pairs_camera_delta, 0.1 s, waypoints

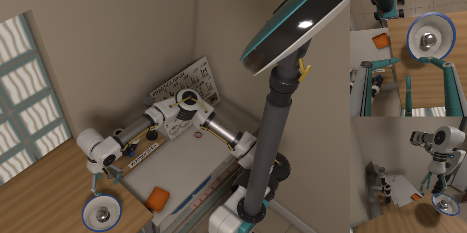R -281 271 1362, 0 64 77, -98 14 -12, 65, tips 0 -39 200, 34 20 200, -34 19 200. Base. Camera 1522, 0 -64 -77

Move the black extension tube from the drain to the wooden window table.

position x=+5 y=-49 z=+48 rotation rx=+0.4 ry=+2.2 rz=+2.7 grip=+1 thumb thumb_x=+0 thumb_y=+0 thumb_z=+0 index index_x=+0 index_y=+0 index_z=+0 middle middle_x=+0 middle_y=+0 middle_z=+0 | base forward=+0 left=-1 turn_left=+0.0
